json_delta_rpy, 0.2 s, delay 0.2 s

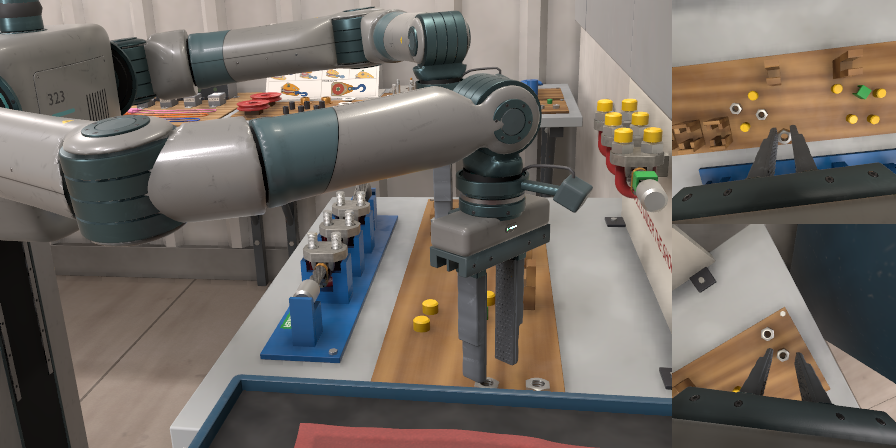R 764 -283 43, 0 -1 -100, -58 -82 1, 40. L 669 67 78, 1 0 -100, 9 -100 0, 23. Camera 818 -1006 447, -27 91 -33, 96 26 -6

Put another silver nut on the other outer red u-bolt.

{"left": {"position": {"x": -42.9, "y": 17.8, "z": 14.8}, "rotation": {"roll": -0.2, "pitch": -0.1, "yaw": 4.2}, "grip": 0.00}}
